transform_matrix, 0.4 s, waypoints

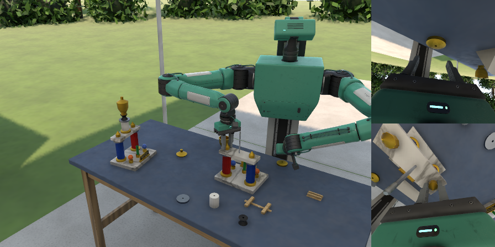R 484 -227 174, 0 1 -100, 65 -76 0, 24. L 288 20 62, -72 -19 -67, 25 -97 0, 72. Base. Camera 1739 16 869, -86 -30 -42, -32 95 -3
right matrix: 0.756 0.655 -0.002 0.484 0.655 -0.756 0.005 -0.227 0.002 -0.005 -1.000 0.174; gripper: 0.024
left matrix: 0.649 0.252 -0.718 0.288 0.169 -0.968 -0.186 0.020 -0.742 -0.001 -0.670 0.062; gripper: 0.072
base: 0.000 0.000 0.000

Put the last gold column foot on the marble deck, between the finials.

right matrix: 0.930 0.368 -0.006 0.484 0.368 -0.930 0.005 -0.226 -0.004 -0.007 -1.000 0.174; gripper: 0.039
left matrix: 0.649 0.252 -0.718 0.288 0.169 -0.968 -0.186 0.020 -0.742 -0.001 -0.671 0.062
